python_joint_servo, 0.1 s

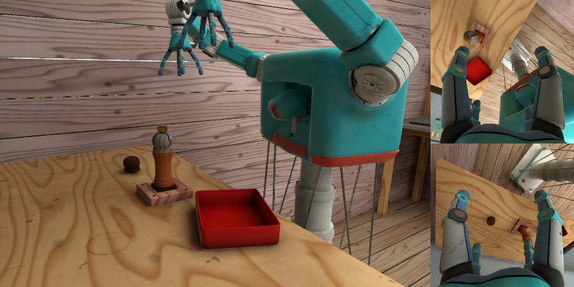R joints 95 82 -59 108 -61 105 149, 383 -311 334, -2 7 -100, 8 99 7, 126, tips 0 -73 123, 72 0 123, 0 72 123, -72 0 123. L joints 136 23 -81 69 -46 98 -13, 350 -59 415, 0 0 -100, 0 -100 0, 126, tips 0 73 123, 73 0 123, 0 -73 123, -73 0 123. Torso joints 426. Camera 572 834 349, -26 -94 -24, -96 27 1
right.servo_j([1.650, 1.431, -1.023, 1.894, -1.070, 1.837, 2.603])
right.gripper.move(0.126)
right.move_thumb(0.000, -0.073, 0.123)
right.move_index(0.072, 0.000, 0.123)
right.move_middle(0.000, 0.072, 0.123)
right.move_ring(-0.072, 0.000, 0.123)
left.servo_j([2.365, 0.409, -1.415, 1.198, -0.810, 1.718, -0.230])
left.gripper.move(0.126)
left.move_thumb(0.000, 0.073, 0.123)
left.move_index(0.073, 0.000, 0.123)
left.move_middle(0.000, -0.073, 0.123)
left.move_ring(-0.073, 0.000, 0.123)
torso.move(0.426)

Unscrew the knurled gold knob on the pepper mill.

right.servo_j([1.729, 1.382, -1.089, 1.896, -1.086, 1.843, 2.642])
left.servo_j([2.367, 0.409, -1.414, 1.196, -0.809, 1.719, -0.230])
